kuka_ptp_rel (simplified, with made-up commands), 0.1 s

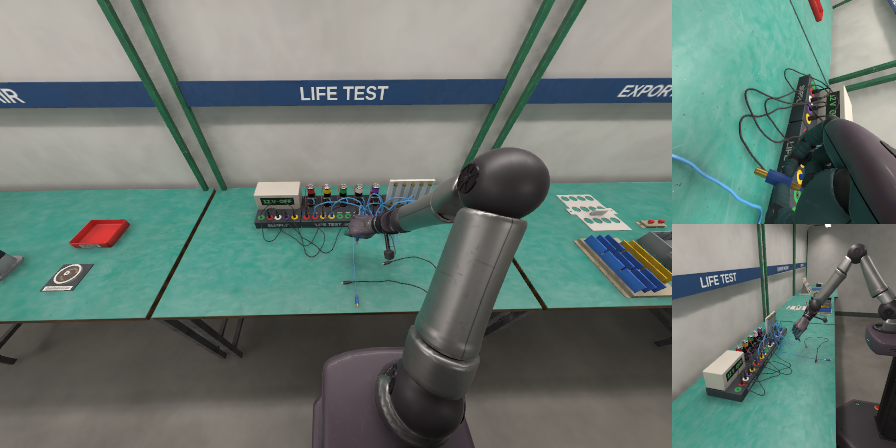R joints 22 37 17 109 -108 -33 16, 556 55 123, 45 -1 -89, 12 99 5, 1, tips 19 35 106, 19 57 107, 6 45 63, -10 43 55, -22 42 50. Torso joints 698. Base. Camera 21 151 783, 67 -2 -74, -3 -100 0

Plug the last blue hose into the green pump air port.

PTP_REL {A1 1.14, A2 2.62, A3 2.63, A4 -1.08, A5 8.38, A6 1.88, A7 -11.03}
GRIP(0.0)
